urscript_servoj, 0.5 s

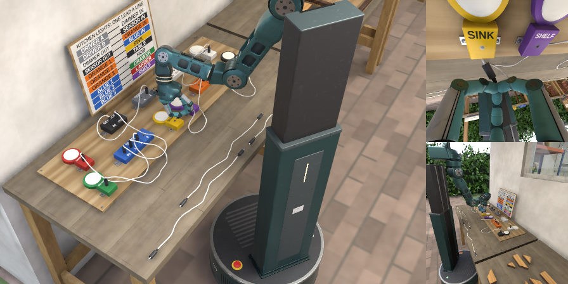R joints -54 19 87 26 -107 154, 228 285 86, -32 -47 -82, 19 -88 43, 0, tips 0 -5 136, 7 4 138, -7 4 138. Torso joints 793. Base. Camera -1083 772 1346, 64 -29 -71, -41 -91 1
servoj([-0.9510, 0.3327, 1.5250, 0.4549, -1.8717, 2.6822])
rq_move(255)
set_thumb([0.000, -0.005, 0.136])
set_index([0.007, 0.004, 0.138])
set_middle([-0.007, 0.004, 0.138])
set_torso([0.793])
set_base([0.000, 0.000, 0.0000])

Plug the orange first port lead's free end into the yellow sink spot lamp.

servoj([-0.9434, 0.3715, 1.4138, 0.4444, -1.8253, 2.6403])
rq_move(248)
set_thumb([0.000, 0.007, 0.127])
set_index([-0.012, -0.007, 0.121])
set_middle([0.010, -0.006, 0.121])
set_base([0.000, 0.000, 0.0002])
